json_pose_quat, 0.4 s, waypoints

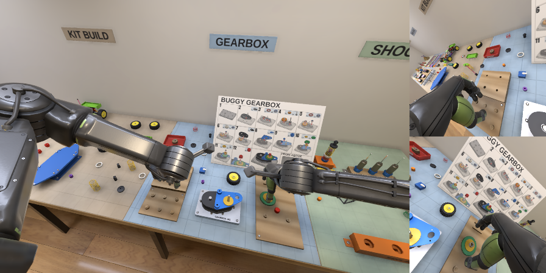R 491 -121 96, -1 0 -100, 100 0 -1, 73, tips 15 3 125, 23 90 126, 6 92 125, -10 40 66, -22 39 60. L 430 194 128, 0 -2 -100, -68 -73 2, 27, tips 15 -26 124, 24 -68 125, 6 -68 125, -10 -40 66, -22 -39 59. Base. Camera 107 18 625, 74 16 -65, 21 -98 0
{"right": {"position": [0.491, -0.121, 0.096], "rotation": [0.003, -0.706, -0.708, 0.003], "gripper": 0.073, "thumb": [0.015, 0.003, 0.125], "index": [0.023, 0.090, 0.126], "middle": [0.006, 0.092, 0.125], "ring": [-0.010, 0.040, 0.066], "little": [-0.022, 0.039, 0.060]}, "left": {"position": [0.430, 0.194, 0.128], "rotation": [0.010, 0.931, -0.365, 0.004], "gripper": 0.027, "thumb": [0.015, -0.026, 0.124], "index": [0.024, -0.068, 0.125], "middle": [0.006, -0.068, 0.125], "ring": [-0.010, -0.040, 0.066], "little": [-0.022, -0.039, 0.059]}, "base": [0.000, 0.000, 0.000]}

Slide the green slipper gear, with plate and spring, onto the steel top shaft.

{"right": {"position": [0.498, -0.140, 0.070], "rotation": [0.003, -0.706, -0.708, 0.002], "gripper": 0.061, "thumb": [0.015, 0.008, 0.125], "index": [0.023, 0.086, 0.126], "middle": [0.006, 0.086, 0.125], "ring": [-0.010, 0.040, 0.064], "little": [-0.021, 0.039, 0.059]}, "left": {"position": [0.430, 0.193, 0.128], "rotation": [0.008, 0.933, -0.360, -0.002], "thumb": [0.017, -0.026, 0.124], "little": [-0.021, -0.039, 0.059]}}
